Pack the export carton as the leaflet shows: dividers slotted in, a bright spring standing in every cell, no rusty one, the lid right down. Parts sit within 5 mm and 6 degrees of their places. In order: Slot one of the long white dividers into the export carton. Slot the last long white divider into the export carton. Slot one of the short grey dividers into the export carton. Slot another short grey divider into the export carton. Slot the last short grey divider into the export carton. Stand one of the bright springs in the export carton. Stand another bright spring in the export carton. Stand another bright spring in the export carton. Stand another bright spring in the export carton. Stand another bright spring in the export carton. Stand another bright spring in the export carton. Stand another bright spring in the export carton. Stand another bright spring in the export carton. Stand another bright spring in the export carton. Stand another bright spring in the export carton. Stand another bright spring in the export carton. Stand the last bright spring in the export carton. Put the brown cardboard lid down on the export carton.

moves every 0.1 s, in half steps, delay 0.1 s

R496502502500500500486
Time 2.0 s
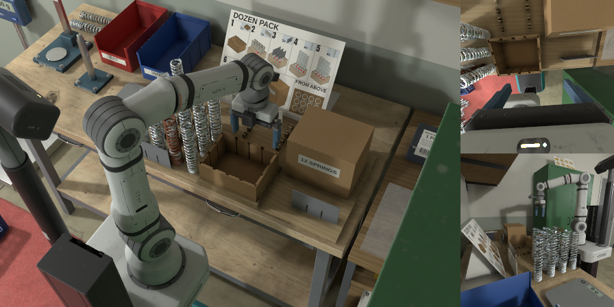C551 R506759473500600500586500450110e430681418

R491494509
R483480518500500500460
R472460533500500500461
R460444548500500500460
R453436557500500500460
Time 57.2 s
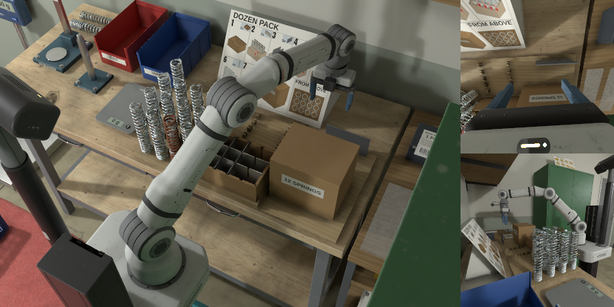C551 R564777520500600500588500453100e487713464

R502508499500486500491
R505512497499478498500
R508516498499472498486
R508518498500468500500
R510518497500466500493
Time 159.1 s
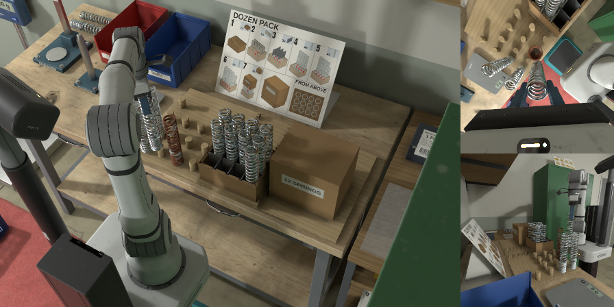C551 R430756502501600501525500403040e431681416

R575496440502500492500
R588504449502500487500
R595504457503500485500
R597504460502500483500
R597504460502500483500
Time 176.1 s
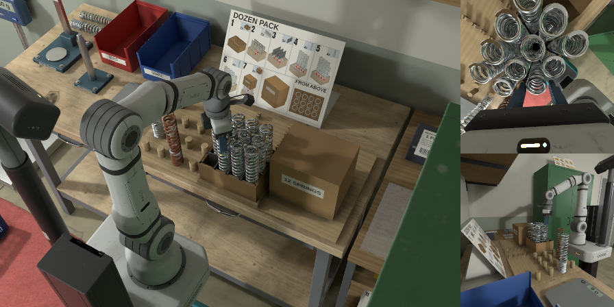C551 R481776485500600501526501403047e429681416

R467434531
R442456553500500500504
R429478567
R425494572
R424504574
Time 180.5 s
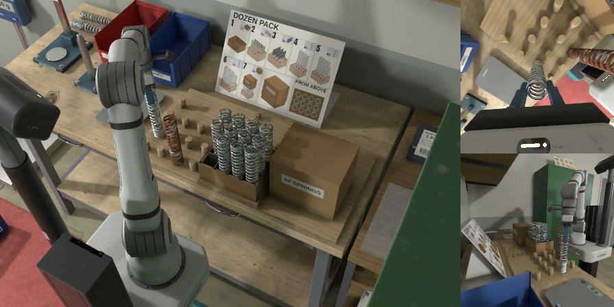C551 R425782540500600500526500403040e427689456

R502430499
R511410494
R532408479
R556422464
R573444450503500496500
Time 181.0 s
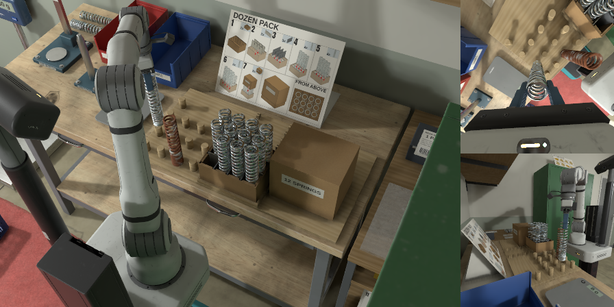C551 R429764537500600500526500403040e428686449

R581464444502500492500
R582482436502500492500
R578494429502500490500
R562502415501500488500
R539504402502500487500
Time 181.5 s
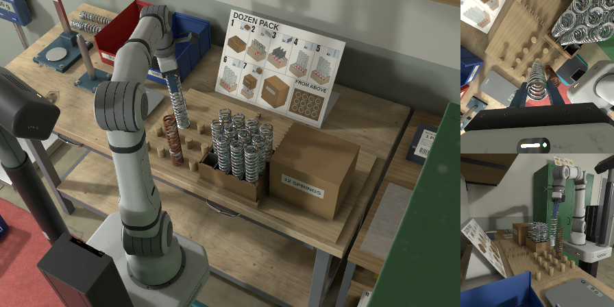C551 R450755521506600502526501403040e432682431

R519504395505500484500
R512504394504500482500
R514506407502500483500
R522508425501500486500
R529508460
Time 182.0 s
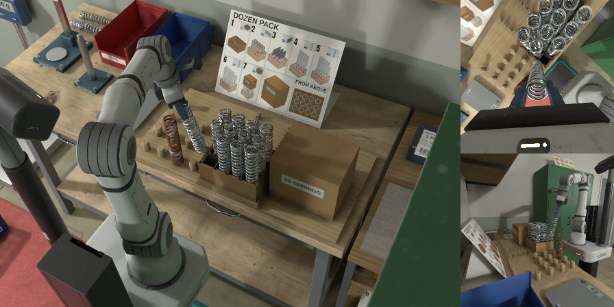C551 R457756494520598506526500403040e428682403

R529508491501500497500
R519508506
R505504504
hold
hold
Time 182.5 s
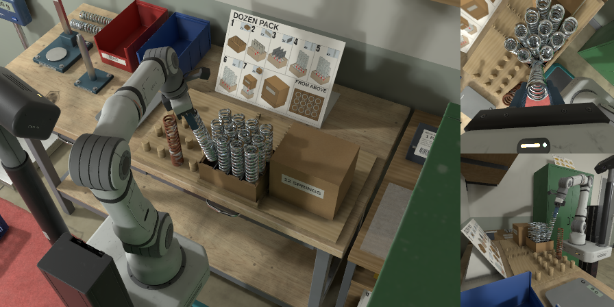C551 R464757488523597506526500403040e426683398

hold
hold
R495500503
hold
hold
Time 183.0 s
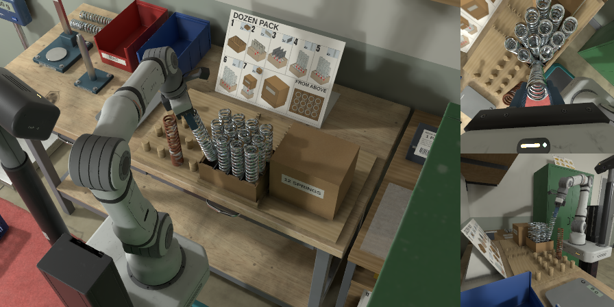C551 R463757488523597506526500403040e426683398

hold
R496506502
R496514502
R496516502
R494514501499502498500
R489512501
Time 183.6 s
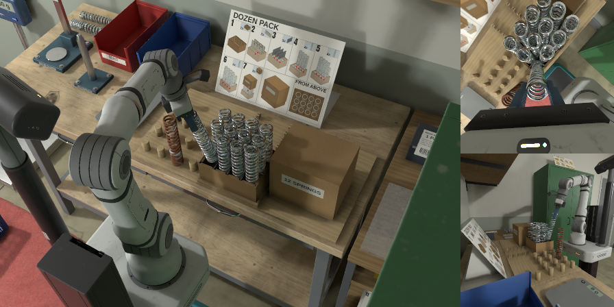C551 R463760489523597507526500403040e426683398

R487508500
R486504499
R486502499
R494502501499500503500
R505500504498500508500
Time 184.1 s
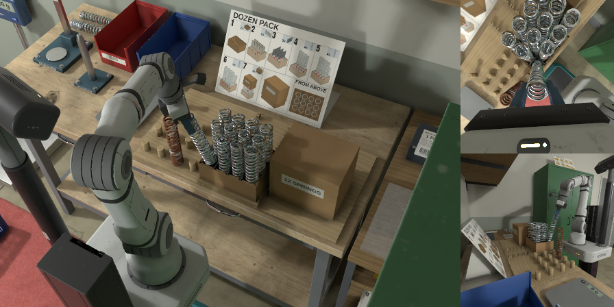C551 R461761488524597506525500403040e427683398

R514502506496500514500
R520504508495500516500
R518504509496500514500
R515508508496500509500
R513514507496500509500
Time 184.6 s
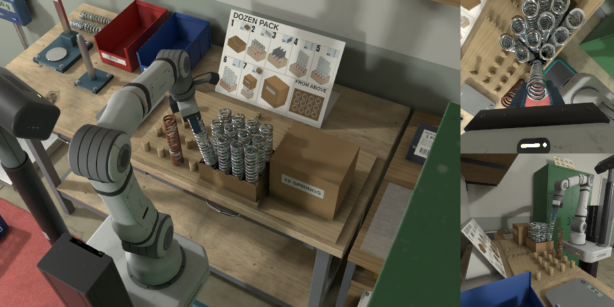C551 R465762489513599504526500403040e426682403

R514520506496500509500
R514528506498500508500
R514536506498500508500
R510544506497500506500
R507550505497500504500
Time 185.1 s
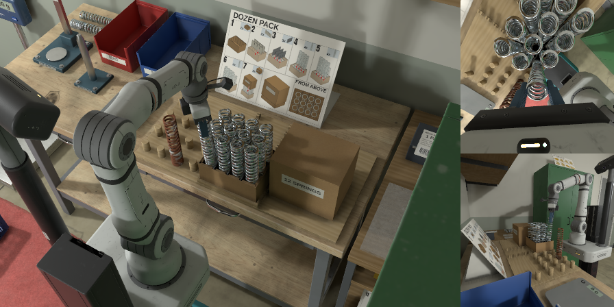C551 R470768490504600501526500403040e427682411

R505548504499500503500
R501542502
R497530504
R496520502500500500510
R496510502500500500507
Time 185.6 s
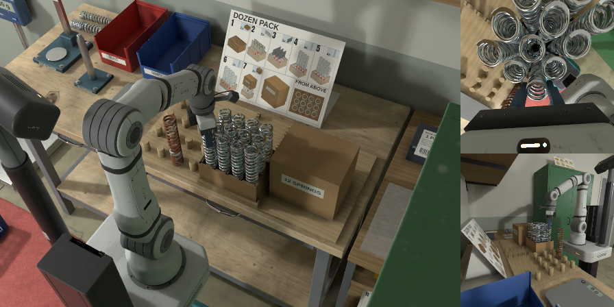C551 R472780491501600500526500403040e430681418

R498504501
hold
R496504502
hold
hold
hold
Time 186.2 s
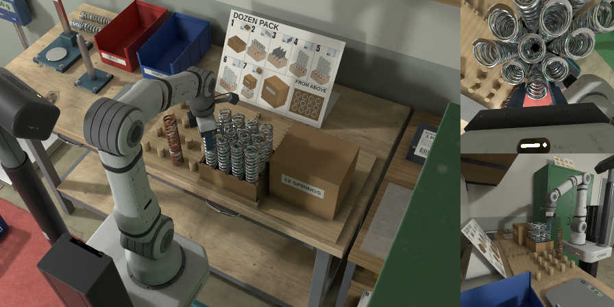C551 R472781491501600500526500403047e430681418

hold
R496484502
R496464502500500500503
R499438503500498500500
R508424502498492501507
R537432505498486501500
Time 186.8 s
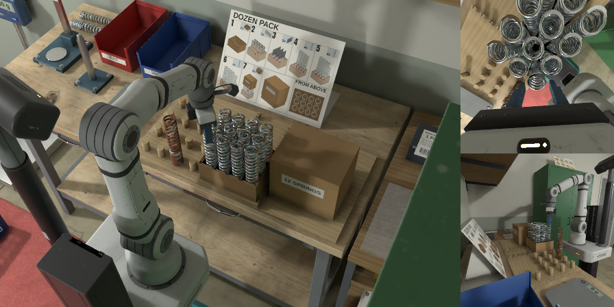C551 R472771491501600501527500404054e429681415

R568454509500480500506
R592486512500476500500
R599508511499474498507
R600520510499474498500
R600522510499476498506
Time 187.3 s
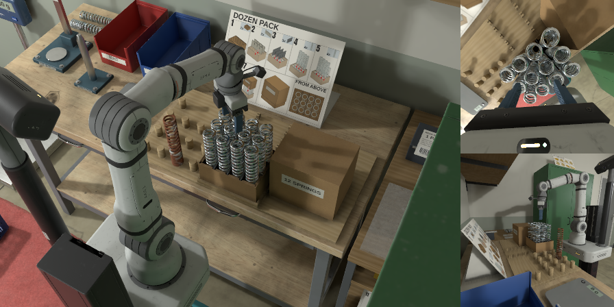C551 R493764492500600501546501411068e433681422

R601522512499476498500
R601524512499476498506
R600524510499476498500
R602522509499476498506
R600522510499474498500
